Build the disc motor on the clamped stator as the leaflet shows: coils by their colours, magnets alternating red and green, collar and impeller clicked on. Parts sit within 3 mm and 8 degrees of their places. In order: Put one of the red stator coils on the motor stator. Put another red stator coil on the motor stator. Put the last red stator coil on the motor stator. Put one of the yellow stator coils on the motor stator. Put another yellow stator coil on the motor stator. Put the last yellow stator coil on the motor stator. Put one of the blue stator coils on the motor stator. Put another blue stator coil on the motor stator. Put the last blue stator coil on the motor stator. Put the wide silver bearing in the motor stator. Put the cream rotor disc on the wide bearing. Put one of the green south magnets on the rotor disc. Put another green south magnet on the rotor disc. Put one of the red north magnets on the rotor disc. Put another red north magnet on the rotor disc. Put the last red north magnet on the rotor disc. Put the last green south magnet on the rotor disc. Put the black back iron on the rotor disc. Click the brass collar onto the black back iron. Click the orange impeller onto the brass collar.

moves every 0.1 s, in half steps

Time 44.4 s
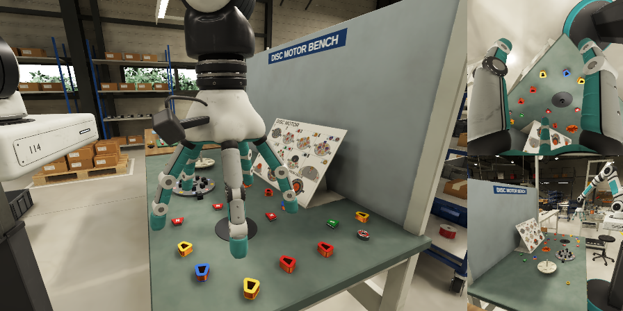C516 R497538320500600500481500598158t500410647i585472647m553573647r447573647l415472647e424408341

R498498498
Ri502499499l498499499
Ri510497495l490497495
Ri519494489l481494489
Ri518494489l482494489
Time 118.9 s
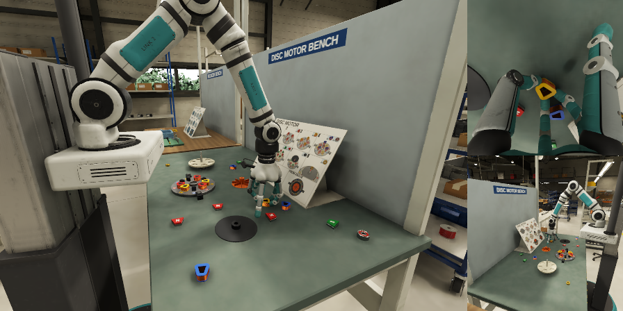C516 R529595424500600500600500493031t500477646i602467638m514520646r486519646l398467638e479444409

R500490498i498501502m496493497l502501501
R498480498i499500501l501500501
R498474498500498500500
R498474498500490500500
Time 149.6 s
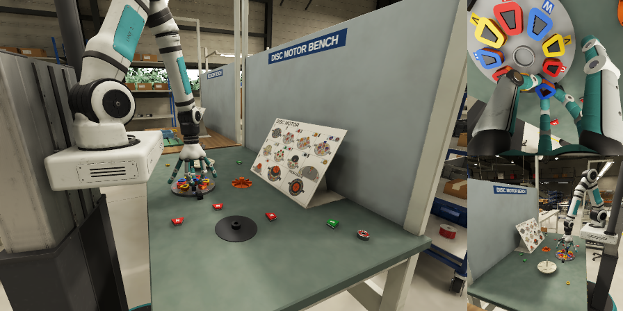C516 R461585450504599489530489405031t500476646i589471645m514519646r486519646l405469643e440428425

R483508505500526502500
R494506501500514502500
hold
hold
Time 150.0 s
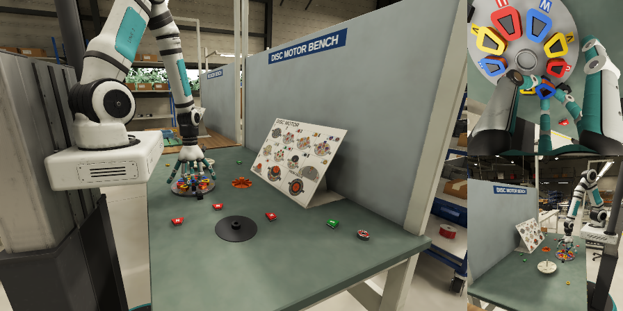C516 R459586451502599489521489403031t500476646i589471645m514519646r486519646l405469643e440429427

hold
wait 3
R502500498
hold
R500498498
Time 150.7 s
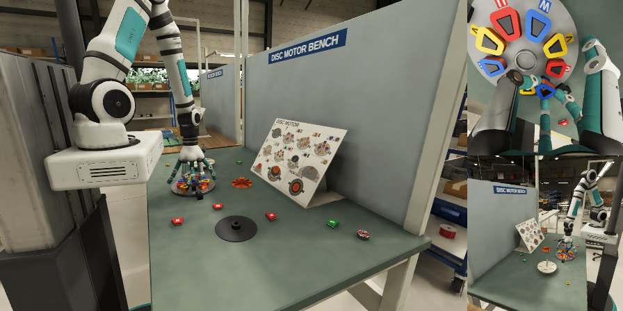C516 R460587451502599489521489403031t500476646i589471645m514519646r486519646l405469643e440429427

hold
hold
R500500498504502499500
R499504496506504499500
R499506496
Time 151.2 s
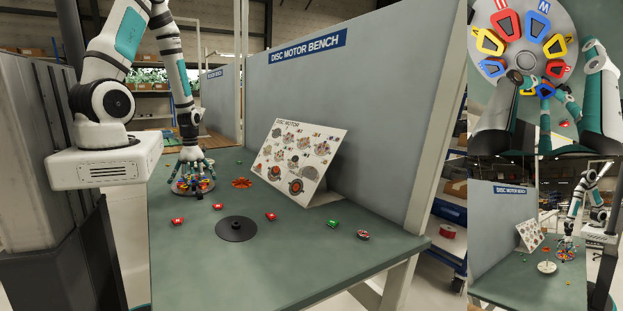C516 R460587451502600491520491402031t500476646i589471645m514519646r486519646l405469643e441429426

R500508498
R500508498500500502500
R500508498
R500508498
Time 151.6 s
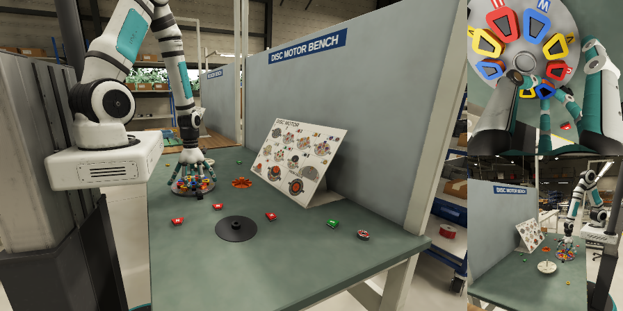C516 R460589451501600491520491402031t500476646i589471645m514519646r486519646l405469643e442430428

R500508498
R500508498
R500508498
R500508498
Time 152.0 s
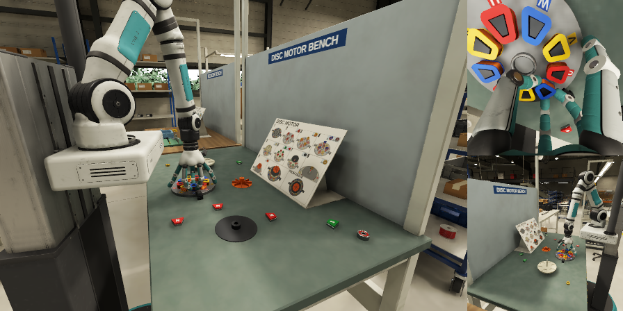C516 R460591450501600491520491402031t500476646i589471645m514519646r486519646l405469643e443431430

R500508498
hold
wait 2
Rt500507497m497495498r502495498l497499498
R500498498t500501500m500499500r500499500l499500500
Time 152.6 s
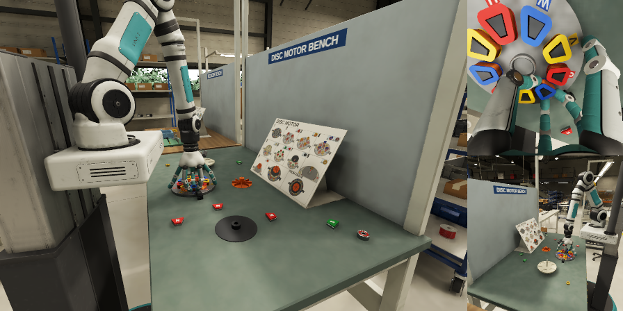C516 R460592451501600492520491402031t500476646i589471645m514519646r486519646l405469643e444432431

Rt500499500m500501500r500501500
Rm500501500r500501500
Rt500499499m501501499r500501499
Rr499501500l501500500
Rt500495500i504499498m504505500r497504500l497499498
